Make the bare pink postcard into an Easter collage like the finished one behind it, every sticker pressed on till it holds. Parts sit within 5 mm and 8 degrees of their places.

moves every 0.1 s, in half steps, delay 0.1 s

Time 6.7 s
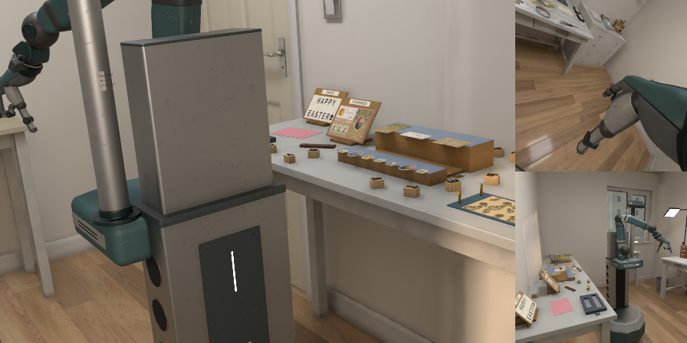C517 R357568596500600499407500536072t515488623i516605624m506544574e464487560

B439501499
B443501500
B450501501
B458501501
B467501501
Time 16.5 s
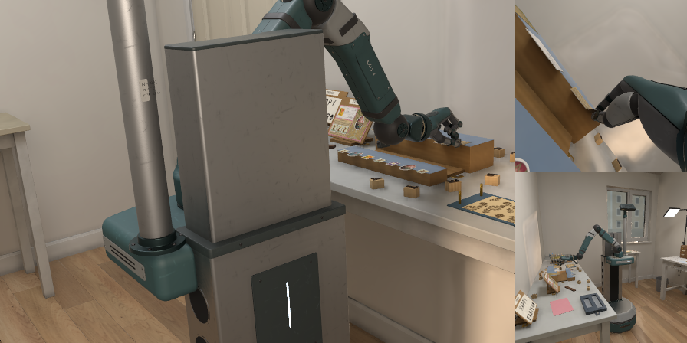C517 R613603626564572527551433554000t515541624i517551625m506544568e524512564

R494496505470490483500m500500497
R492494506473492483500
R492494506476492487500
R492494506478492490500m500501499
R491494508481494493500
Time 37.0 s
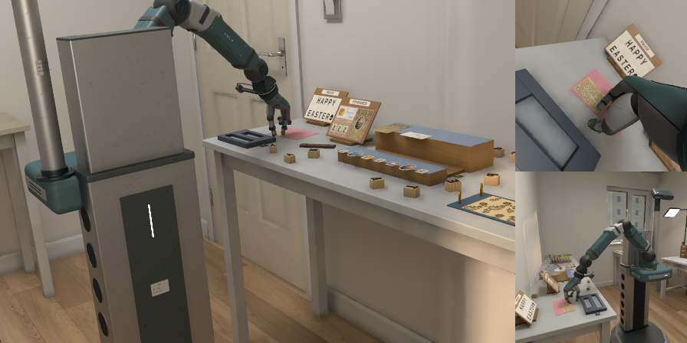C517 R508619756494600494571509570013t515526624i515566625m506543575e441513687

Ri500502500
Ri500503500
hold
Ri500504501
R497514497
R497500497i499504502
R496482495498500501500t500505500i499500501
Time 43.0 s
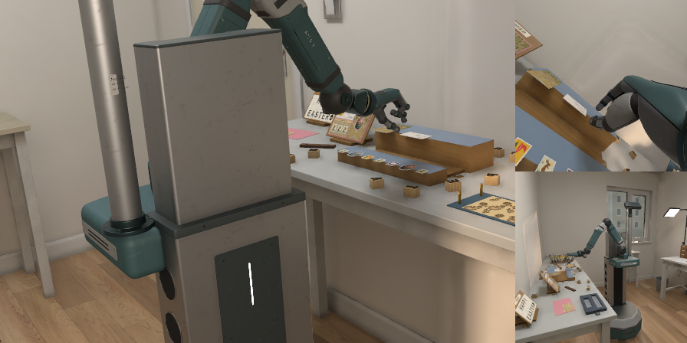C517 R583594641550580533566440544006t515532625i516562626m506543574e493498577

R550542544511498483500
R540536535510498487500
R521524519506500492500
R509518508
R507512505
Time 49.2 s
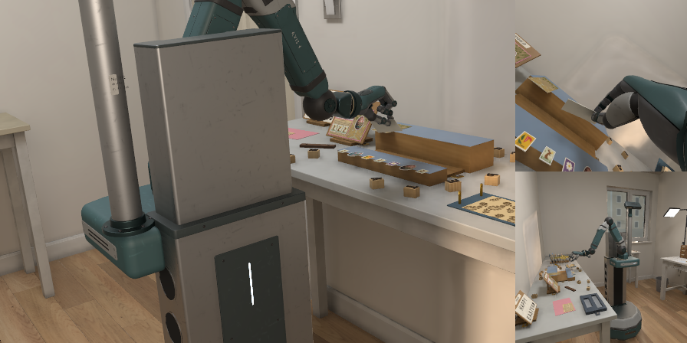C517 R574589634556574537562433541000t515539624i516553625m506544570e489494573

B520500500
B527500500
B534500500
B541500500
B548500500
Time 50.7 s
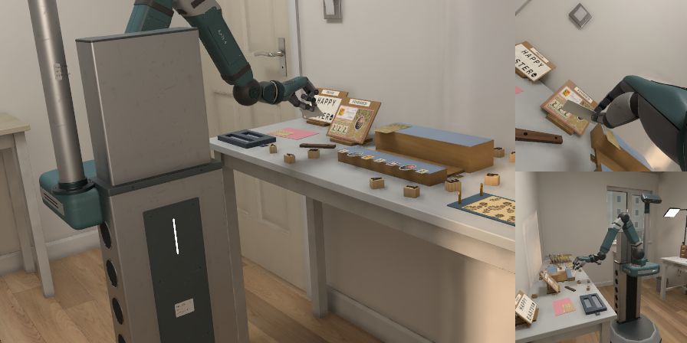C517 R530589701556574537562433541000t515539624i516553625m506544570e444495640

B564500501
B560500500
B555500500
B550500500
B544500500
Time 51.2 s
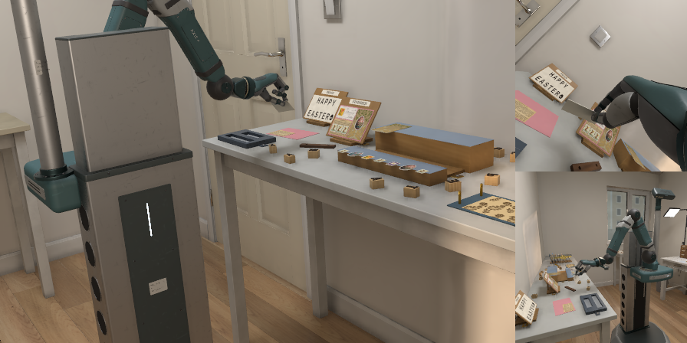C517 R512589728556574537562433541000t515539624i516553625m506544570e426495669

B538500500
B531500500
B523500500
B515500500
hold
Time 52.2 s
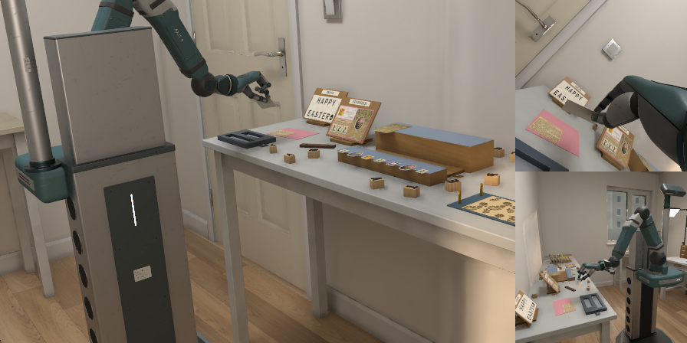C517 R499589747556574537562433541000t515539624i516553625m506544570e414495686

R513512512501500504500
R529526528502500509500
R542540540503500510500
R548546548504500515500
R552550553504502515500
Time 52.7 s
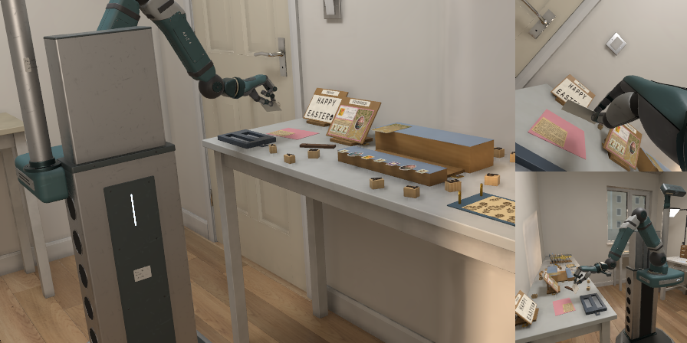C517 R505594753552577538565436540000t515539624i516553625m506544570e420499691

R555550553504502515500
R554550551504502515500
R551548551504502515500
R540538542503502510500
R529526528502502509500
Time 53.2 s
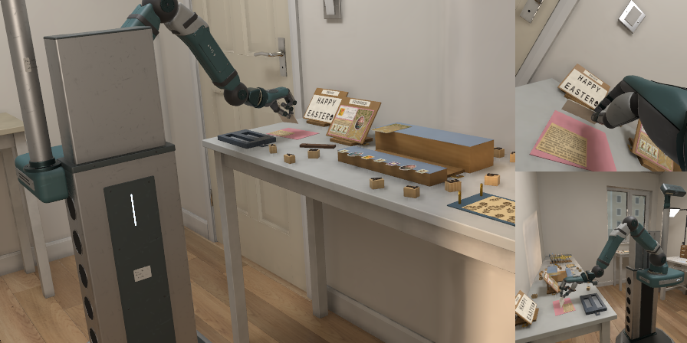C517 R519608767541582540575445537000t515539624i516553625m506544570e433512701

R516514516
hold
R501500502
hold
hold
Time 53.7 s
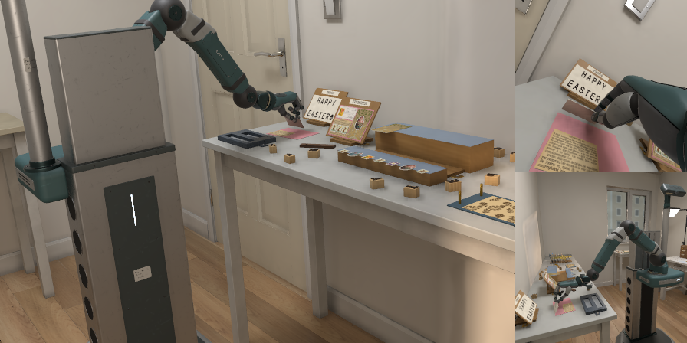C517 R523612771538583541577447536000t515539624i516553625m506544570e436517703

hold
hold
R496508495509500489500
R494514492518502477500
R491516492519500476500m500500501
R489514491516500479500
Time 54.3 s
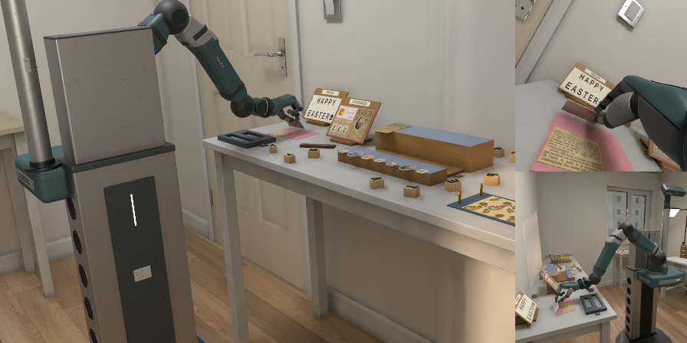C517 R522613770546575547571437531000t515539624i516553625m506544570e438519704

R492510494510500487500t501500500
R495508497503500497500m500500501
R493508495495500510500
R495508494487500519500t500501500i500499500
R499506496481500524500t500501500i500500501
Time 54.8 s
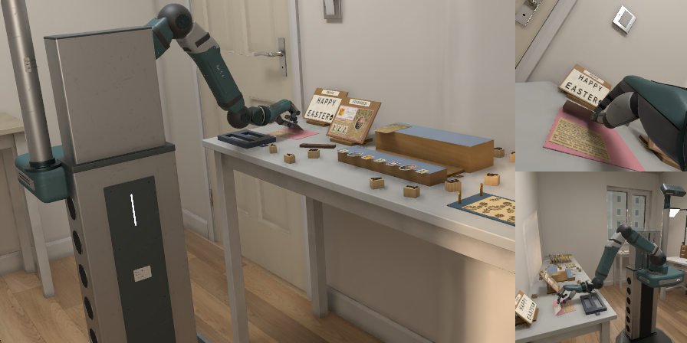C517 R520616769548572549569434529000t515539624i516553625m506543571e440523706

R503504500479500528500t500499500i500501500m500500499
R504504502478500529500t500497500i500502500
R501504502478500526500i500502499
R501502502478498526500
R504500502478500529500
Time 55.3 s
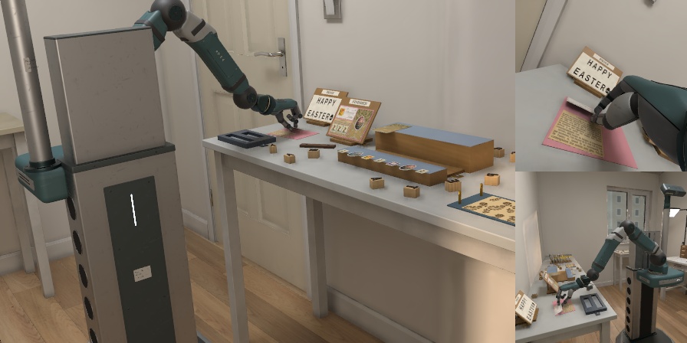C517 R520618768528590533583460540000t515536625i516555625m506543571e436517703

R504500502478500529500
R503502503478498529500i500501500
R503504503476498531500t501502499
R504504502476498531500t501503499
R504504502479498528500i499501500m500500502
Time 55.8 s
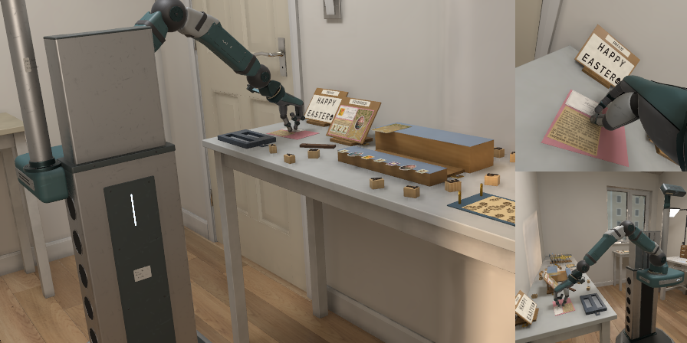C517 R520619768500599513589494546000t515536624i516556625m506543571e436517704

R503504503479498525500t500500501
R503504503482496523500i500502501m500500502
R503504503484496519500t500499500i500501501
R501506502487496516500m500500501
R501510502489498512500
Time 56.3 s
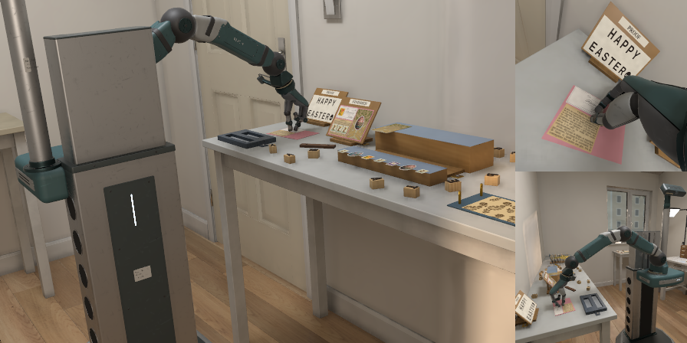C517 R520619769481598497586519547000t515536625i516557625m507543573e441526707

R500514500494498508500i499502500
R497516500
R496516498i499504501
R496514498498498501500
R494498500496488498500i499505502
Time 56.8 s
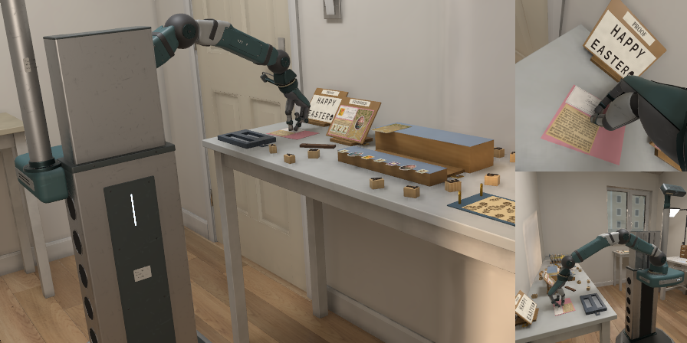C517 R521619769475597492584525547000t515536624i516555624m507543573e443530709

R494484500492478496500i499506502
R497482500493482495500
R500486500497490497500i500500499
Ri500498499
Rm500500501
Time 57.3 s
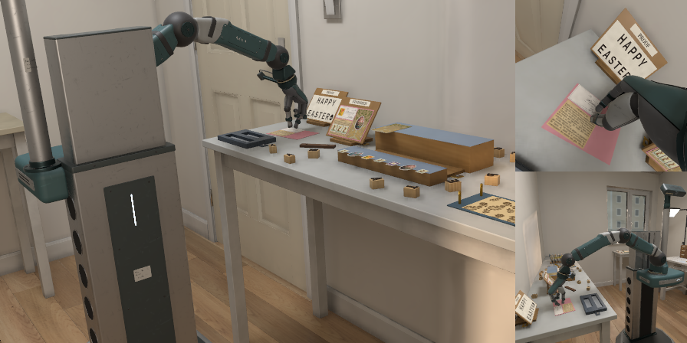C517 R520616769479597485579526556001t515536624i515560626m507543573e442528708

Ri500499500
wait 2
R499504498503500495500
R496506501506500492500
R488504520503498495500
R483506538502494499500
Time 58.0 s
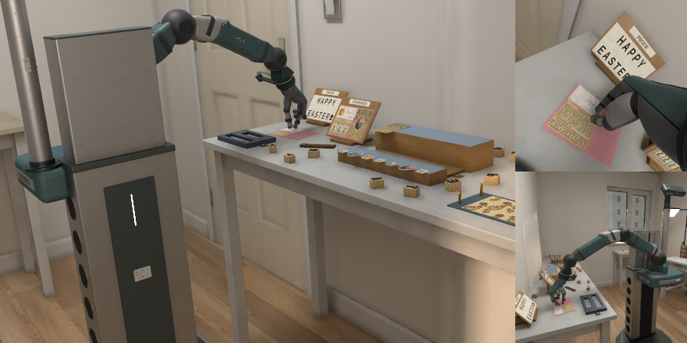C517 R520617769482598487579522557000t515536624i516558625m507543574e441527708

R488518529
R493528511500498500500
R498520501
R496514498
R496500498i499504501
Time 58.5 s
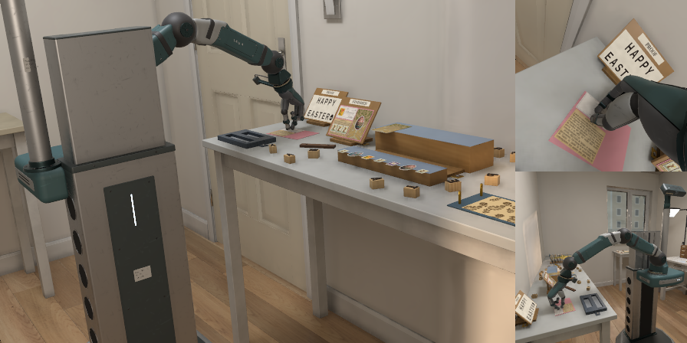C517 R518619774484598488578520560000t515536624i516555624m507543574e441529711

R493486501
R481486518500496500500i499503501
R471496534500492500500i500501500
R479516528i500499500
R493526511i500499500
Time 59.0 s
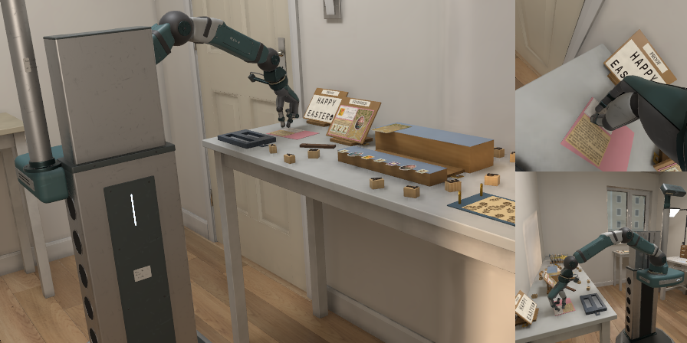C517 R514618779484598487575521562000t515536624i516559625m507544574e439528712

R500518500
R496514498
R496500498i500503501
R495484497500498500500t500496500i499509501
R492470494506498492500i499509500
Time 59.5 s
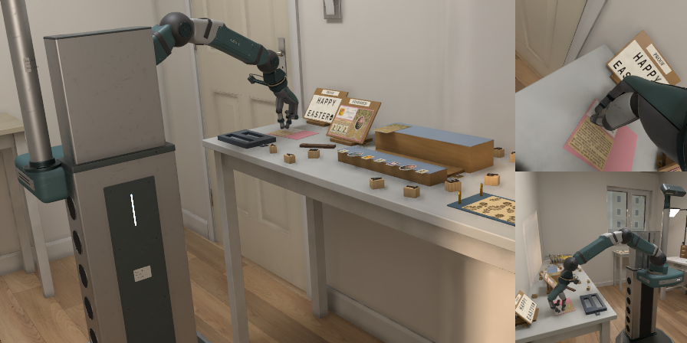C517 R513619779484598487575520562000t515536624i516557625m507544574e439529713

R487460488513500484500t500496500i499505500
R479454481517500480500i500501500
R471446475519500479500i500499500
R460438465517500480500
R454432458514500483500i500499500
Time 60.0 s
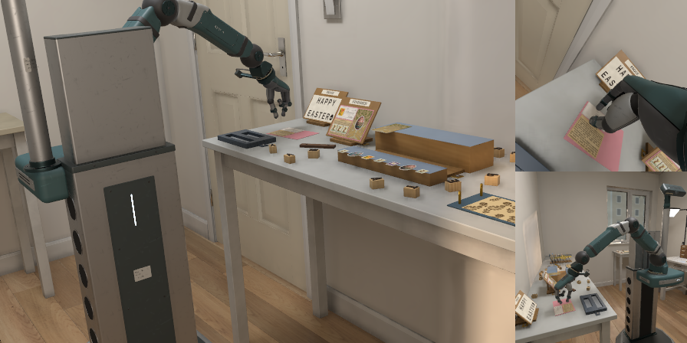C517 R510608776499600499577501564007t515531624i515563625m507544574e430513705

R453432451516502481500
R458438444519504479500
R473456439519506476500
R489474441521508472500
R505492444522508471500
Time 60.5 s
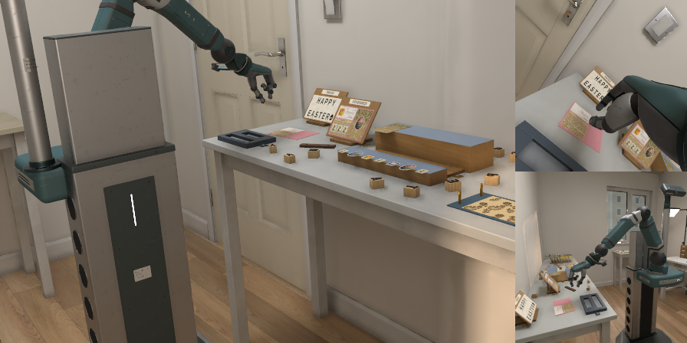C517 R499590761523596518576471559007t515531624i516562625m507544574e414495690

R512500446521510472500
R512502456516508476500
R510502468513506481500
R506502482507504489500
hold
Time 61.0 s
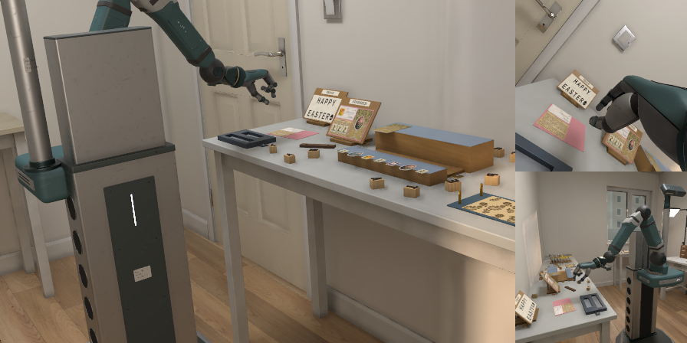C517 R502590750545584530570446547007t515531624i516562625m507544574e412494686

hold
R500500500500500500500
hold
B495500500
B486500500
B476500500
B467500500
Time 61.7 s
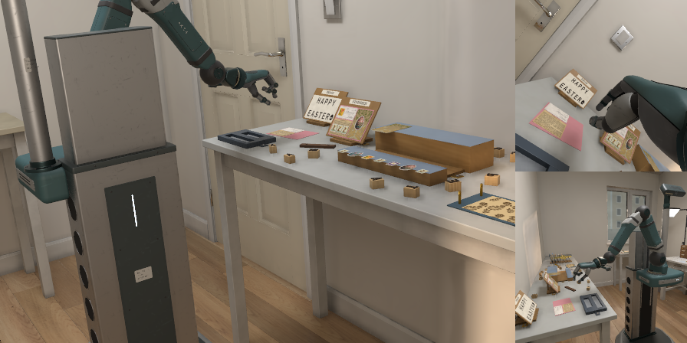C517 R504590748545584530570446547007t515531624i516562625m507544574e414494683

B459500500
B452500500
B446500500
B440500500
B435500500
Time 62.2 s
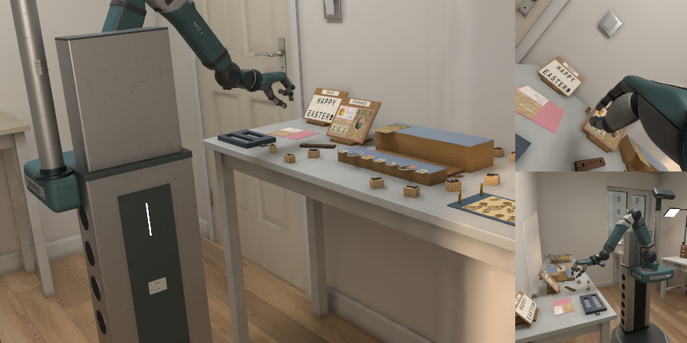C517 R517590728545584530570446546007t515531624i516562625m507544574e427494664

B433500500
B433500500
B433500500
B435500500
B437500500
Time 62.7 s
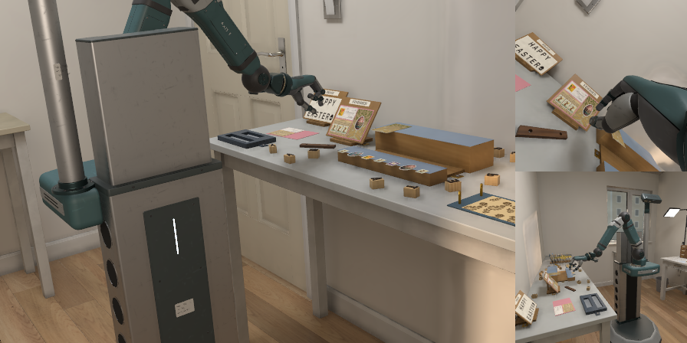C517 R537590697545584530570446546007t515531624i516562625m507544574e448494633

B442500500
B448500500
B455500500
B463500500
B472500500
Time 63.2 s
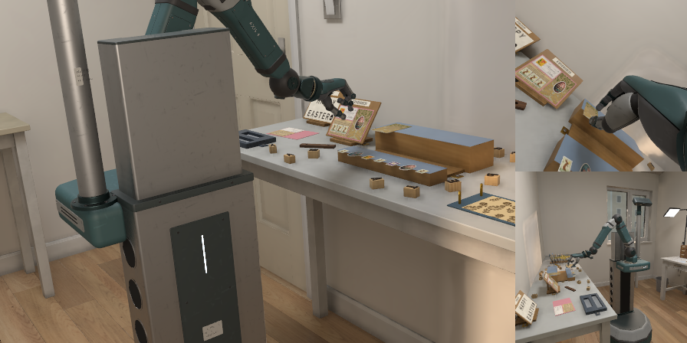C517 R554590672545584530570446546007t515531624i516562625m507544574e465494608

B481500500
B490500500
hold
hold
hold
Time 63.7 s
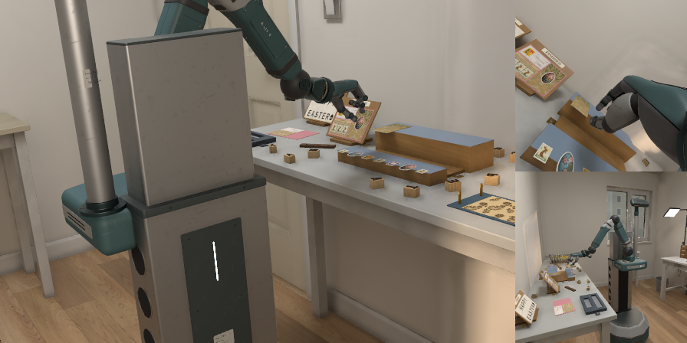C517 R559590664545584530570446546007t515531624i516562625m507544574e470494600

hold
hold
hold
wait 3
R514514514502500496500
R532530528506498492500
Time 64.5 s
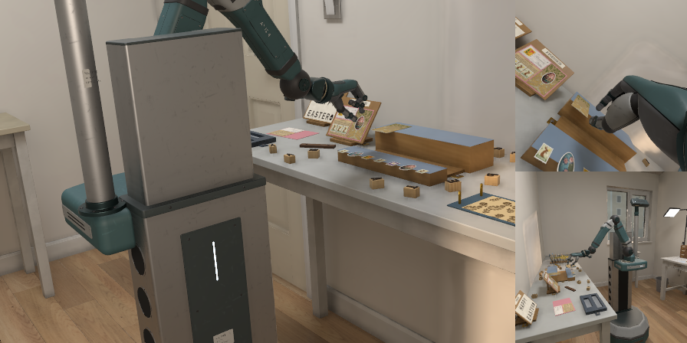C517 R559590664545584530570446546007t515531624i516562625m507544574e470494600

R546544542508498488500
R551548548510498484500
R546542542510498487500
R534534531508500491500
R520524517505500493500
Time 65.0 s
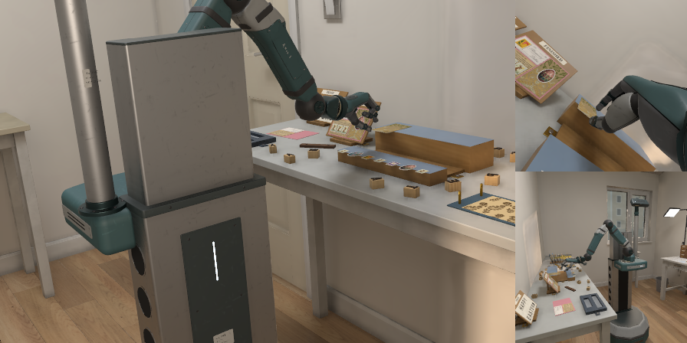C517 R570599674552577536564436544007t515531624i516562625m507544574e485506611

R509518508
R508512506
R511508507
R512504508
R512500508
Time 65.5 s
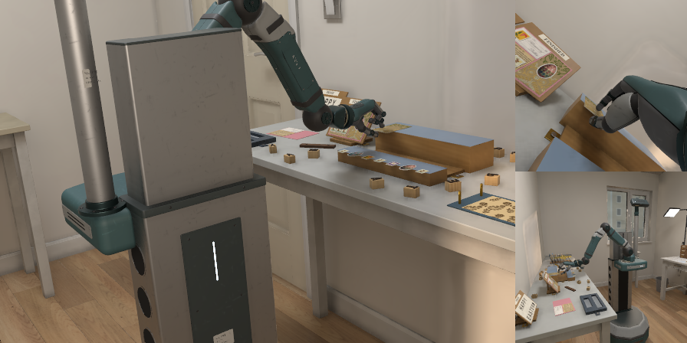C517 R575605678555574538561433542007t515531624i516562625m507544574e490512615

hold
R501500502
hold
hold
R498496501
R500490503t500504500i500495500
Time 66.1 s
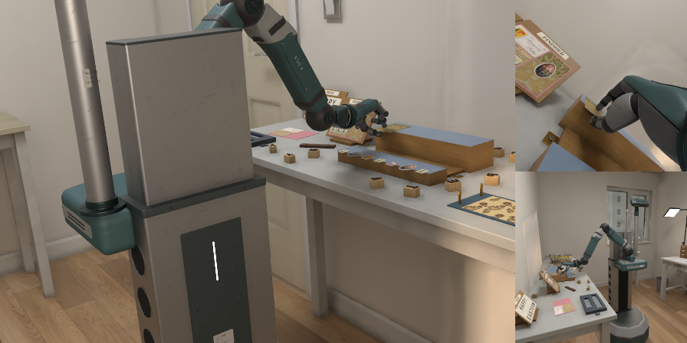C517 R577605679555574538561433542007t515531624i516562625m507544574e490513615

R500488503
R500488503t500504500i501495500
R501488502t500504500i501494500
R501488502500500500500t500504500
R501490502t500504500i501494500
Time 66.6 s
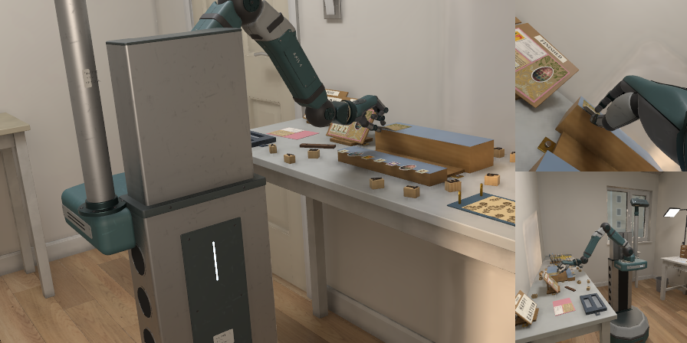C517 R577602680555574538561433542000t515536624i516557626m507544574e489511615

R501494502t500504500
R501498502t500504500
Rt500505500i500499500
R501500502t501508497i501490496m500500499
R501498502t502515493i503480492m500500497
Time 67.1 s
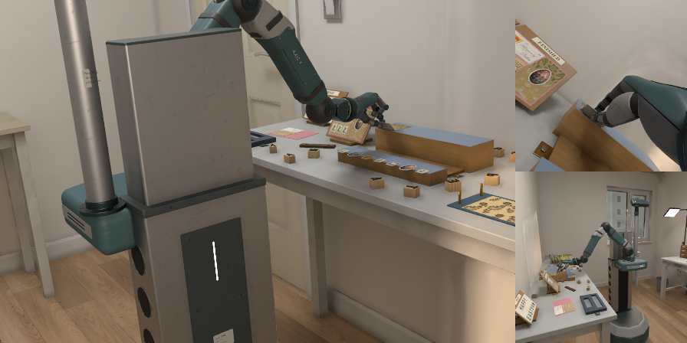C517 R577600680555574538561433542000t515539625i517553626m507544574e489511614

R503494500t503522490i505474488
R503488500i505476489m500500497
R504484502t502523490m500500497
R507482505m500500497
R508480506m500500497
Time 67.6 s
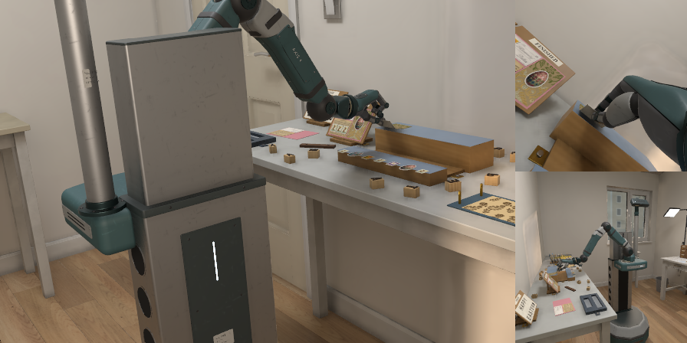C517 R578599681555574538561433542000t515540624i517550625m507544571e488510614

R509480508m500500497
R511478507m500500497
R511474507
R507470505m500500497
R501466502
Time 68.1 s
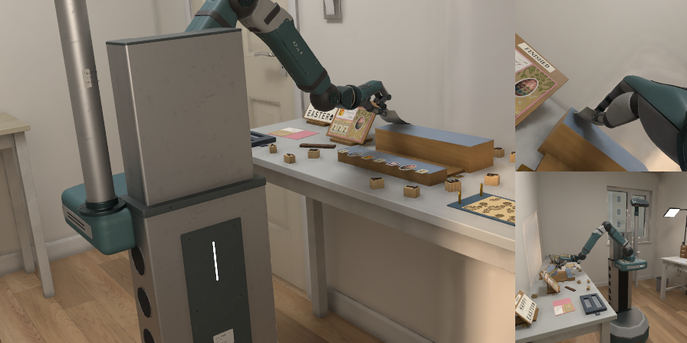C517 R581592682555574538561433542000t514540624i517550625m507544566e487508613

R500462500
R500462500m500501498
R500474500
hold
hold
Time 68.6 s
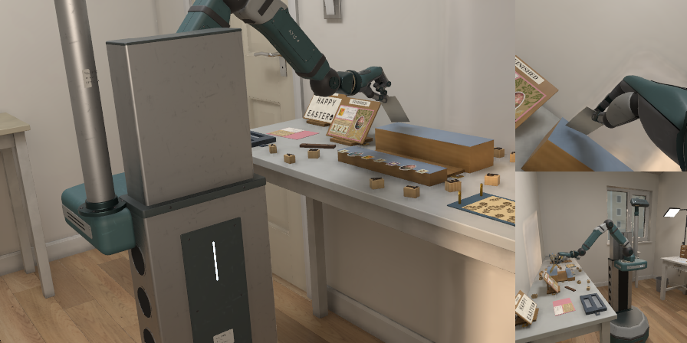C517 R581583683555574538561433542000t514540624i517550625m507545563e483504610

hold
R484482487t503517493i503483492
R466466471t503514495i503486494
R442472450t503511496i502489496
R426490437498502501500t502509497i500491497
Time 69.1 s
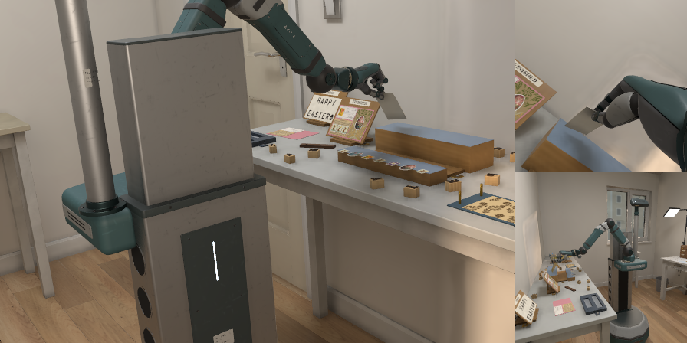C517 R579581681555574538561433542000t515540624i518550625m507545562e479501607

R419500432t501508498i498492497
R419502432500502500500t501507498i499493498
R430502441500502500500t502507498i500494498m500500501
R447502456i500495498
R472502476t503507498
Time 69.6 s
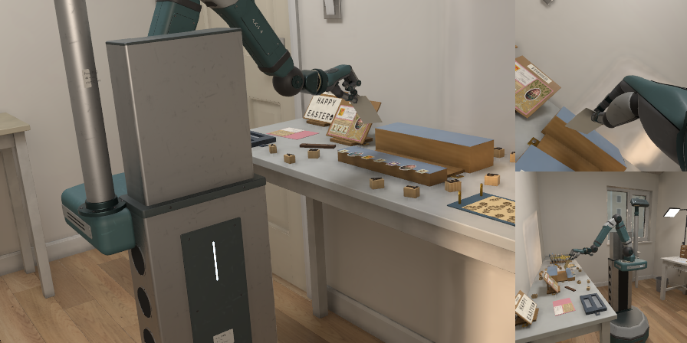C517 R557578663556574537561432541000t515539624i517550625m507545562e464491597

Ri501496499m500500501
Rt502507498m500500502
hold
Rt502506498
B505500500
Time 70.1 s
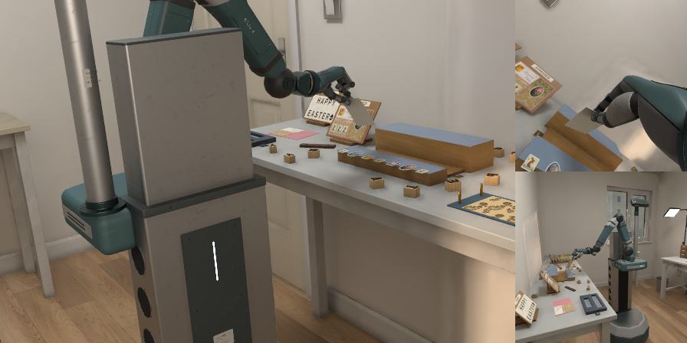C517 R553578660556574537562433541000t515539625i517551625m507545565e462490595

B514500500
Rm500499501 B524500500
B533500500
B541500500
B549500500
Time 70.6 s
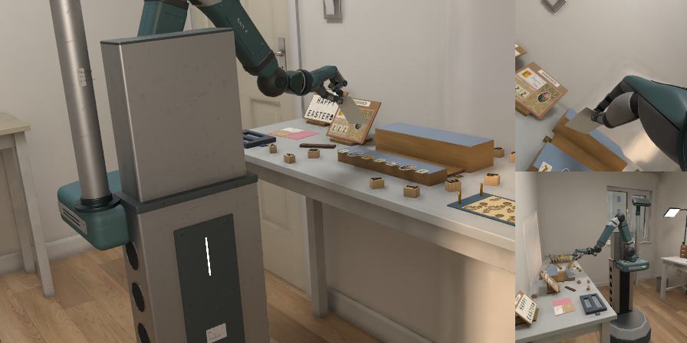C517 R548578667556574537562433541000t515539624i517551625m507544566e456490603

B555500500
B560500500
B564500501
B567500501
B568500500
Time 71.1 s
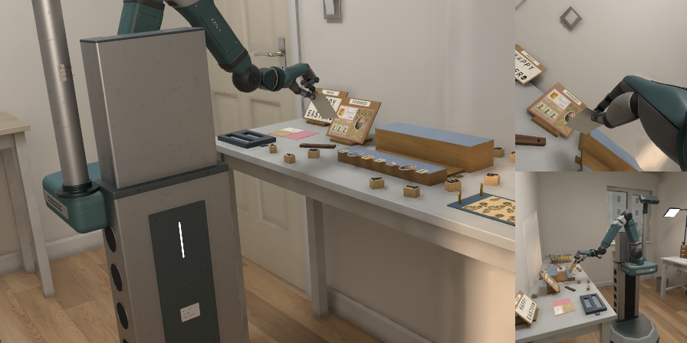C517 R533578690556574537562433541000t515539624i517551625m507544566e439490628

B567500500
B565500500
B563500500
B558500500
B552500500
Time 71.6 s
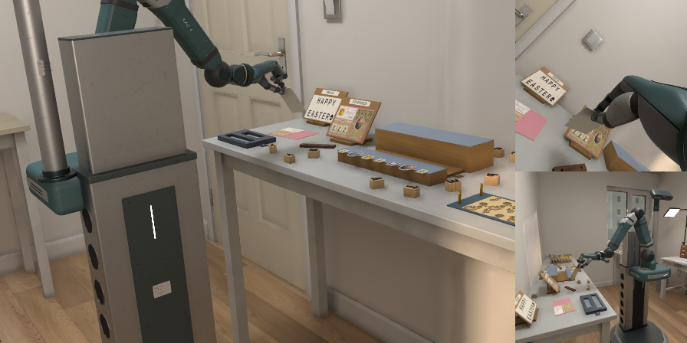C517 R512578721556574537562433541000t515539624i517551625m507544566e419490659

B544500500
B536500500
B528500500
B519500500
B509500500
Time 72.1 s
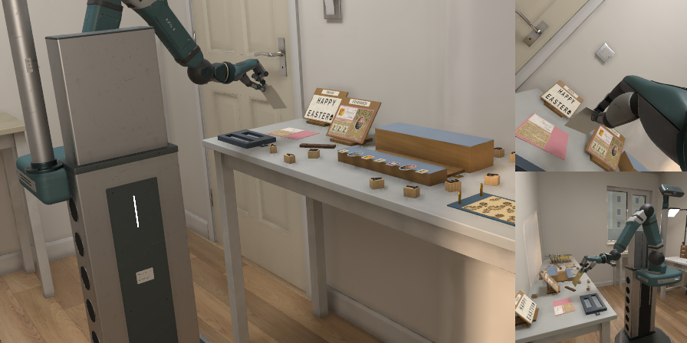C517 R498578742556574537562433541000t515539624i517551625m507544566e406490678

hold
hold
hold
hold
hold
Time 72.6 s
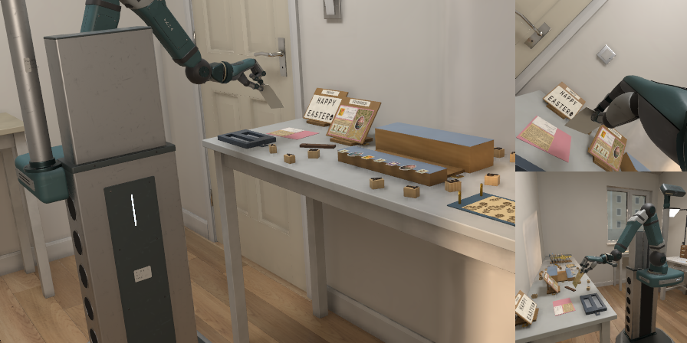C517 R496578745556574537562433541000t515539624i517551625m507544566e405490680

R525516511501502504500
R551532523501504510500
R572548533499504514500
R582554538500506516500
R588556539501506517500
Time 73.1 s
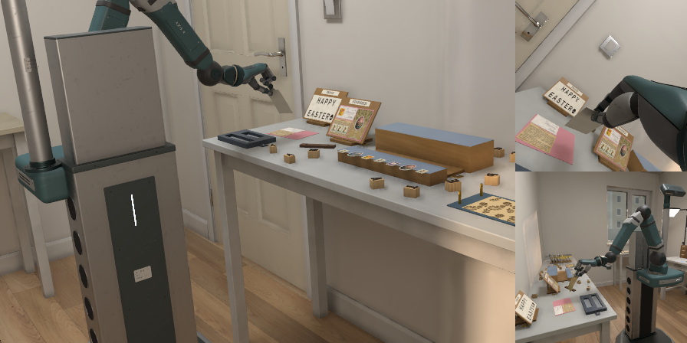C517 R504583748553577536566436540000t515539624i517551625m507544566e414494685

R586556537502506514500
R571546529502504512500
R552534521501504510500
R530518511
R514506504
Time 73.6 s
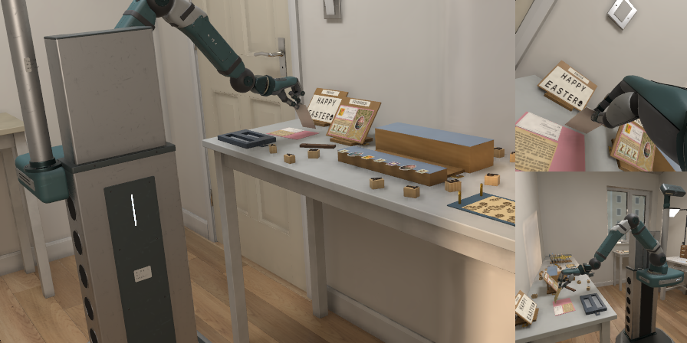C517 R526599758542584534577447536000t515539624i517551625m507544566e431507694

hold
R500500500
hold
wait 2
R489510493509502489500
R480520486519502479500
